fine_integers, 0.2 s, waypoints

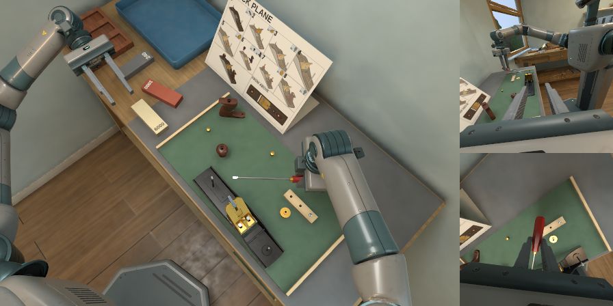R 678 -216 146, 5 7 -100, -83 -56 -8, 23. L 565 318 250, -27 -92 -28, -96 28 0, 48. Base. Camera 324 -221 1012, 32 23 -92, 57 -82 0
67780,-21581,14597,-26983,14356,-94,2324,56531,31830,25021,11695,-15646,8776,4755,0,0,0

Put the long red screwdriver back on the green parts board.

69462,-27100,10890,-23610,20078,-66,1324,56537,31800,25032,11691,-15648,8773,4755,1,-2,0
